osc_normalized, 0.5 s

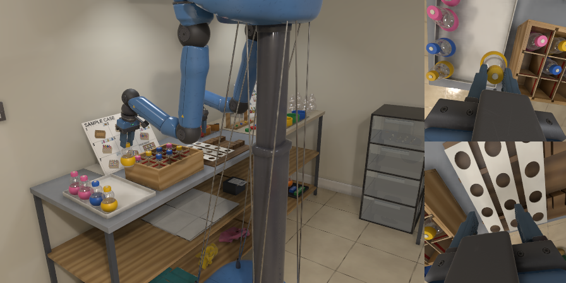R 505 -292 151, 0 0 -100, -17 -98 0, 68. L 485 238 237, 26 1 -96, 0 -100 -1, 29. Base. Camera -754 1197 740, 58 -75 -32, -79 -61 -3

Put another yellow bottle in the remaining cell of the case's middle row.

[0.000, 0.000, 0.000, 0.000, 0.000, 0.000, -0.44, 0.038, -0.637, 0.001, 0.000, 0.000, 0.000, 0.43, 0.000, 0.000, 0.000]
